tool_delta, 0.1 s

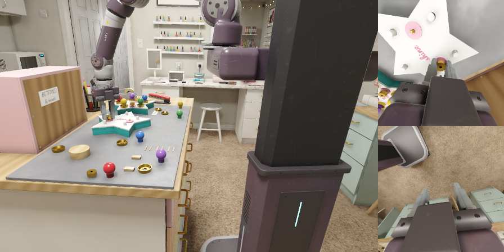R 511 170 1048, 0 100 0, 13 0 99, 63. L -330 285 871, 0 100 0, -79 1 -61, 23. Base. Camera 348, 1 35 94, 100 -2 0

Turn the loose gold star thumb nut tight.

R500500500 L500500500500500512489 B500500500
